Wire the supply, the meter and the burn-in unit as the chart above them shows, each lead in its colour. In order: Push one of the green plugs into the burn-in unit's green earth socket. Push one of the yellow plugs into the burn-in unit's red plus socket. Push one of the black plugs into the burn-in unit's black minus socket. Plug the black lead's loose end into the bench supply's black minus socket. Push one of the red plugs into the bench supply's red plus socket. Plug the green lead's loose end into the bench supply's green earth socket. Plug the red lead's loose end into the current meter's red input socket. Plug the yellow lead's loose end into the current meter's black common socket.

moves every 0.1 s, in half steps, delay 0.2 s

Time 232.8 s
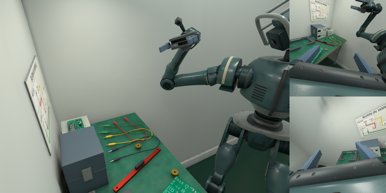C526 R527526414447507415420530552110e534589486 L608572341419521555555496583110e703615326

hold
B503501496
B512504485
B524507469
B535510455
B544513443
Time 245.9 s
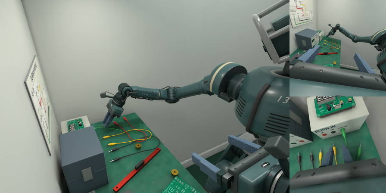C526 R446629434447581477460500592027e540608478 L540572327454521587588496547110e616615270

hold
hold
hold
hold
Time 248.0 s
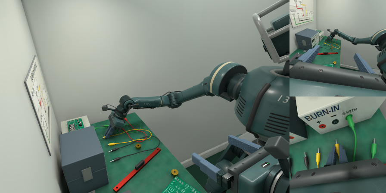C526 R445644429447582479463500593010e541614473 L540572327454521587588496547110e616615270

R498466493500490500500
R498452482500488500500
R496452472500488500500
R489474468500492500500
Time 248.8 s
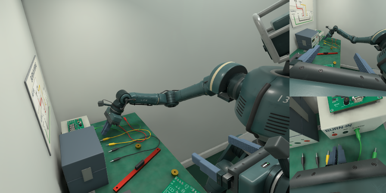C526 R442635423449582474454500589000e535611469 L540572327454521587588496547110e616615270

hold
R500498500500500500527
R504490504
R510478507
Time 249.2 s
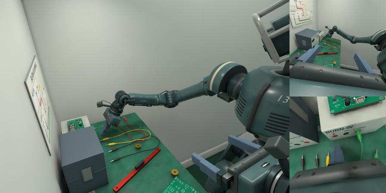C526 R442635422449582474455500589000e535611469 L540572327454521587588496547110e616615270

R526478519
R542484528
R542490528
R532494521
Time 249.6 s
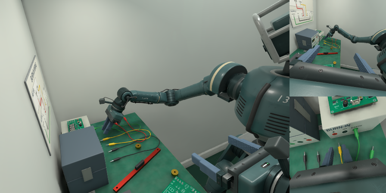C526 R446631425449582474455500589027e537610472 L540572327454521587588496547110e616615270

R516498512
hold
R500500500
hold
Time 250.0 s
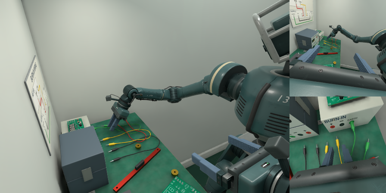C526 R452630429449582474455500589027e542609480 L540572327454521587588496547110e616615270

hold
hold
hold
R499500499
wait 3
R490510496
R480522490500502500500
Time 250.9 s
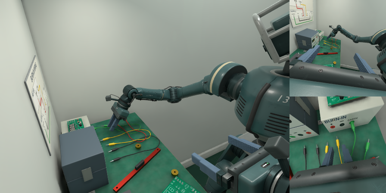C526 R452630429449582474454500589027e542609479 L540572327454521587588496547110e616615270

R474532484500504500500
R475538483500504500500
R480536490
R487534493
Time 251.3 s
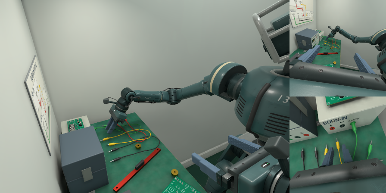C526 R448634427449582475456500590027e540610476 L540572327454521587588496547110e616615270

R494530497
R497526497
R499518499
R500508500500502500473
